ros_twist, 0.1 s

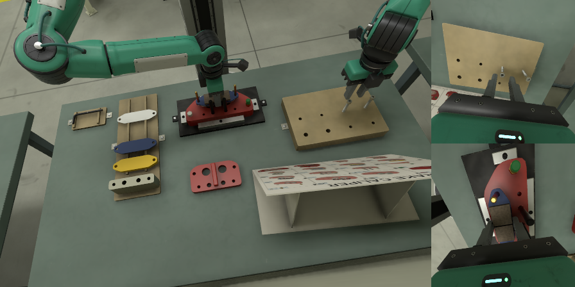R 396 -62 870, 0 0 -100, 99 -13 0, 44. L 562 317 924, 0 0 -100, 12 99 0, 27. Base. Camera 918 -126 1541, -46 2 -89, 25 96 -11

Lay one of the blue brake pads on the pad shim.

right_twist: {linear: {x: -0.003, y: 0.003, z: -0.006}, angular: {x: 0.00, y: 0.03, z: 0.00}}
right_gripper: {position: 0.059}
left_twist: {linear: {x: 0.000, y: 0.000, z: 0.000}, angular: {x: 0.00, y: 0.00, z: 0.00}}
left_gripper: {position: 0.027}
cmd_vel: {linear: {x: 0.000, y: 0.000}, angular: {z: 0.00}}
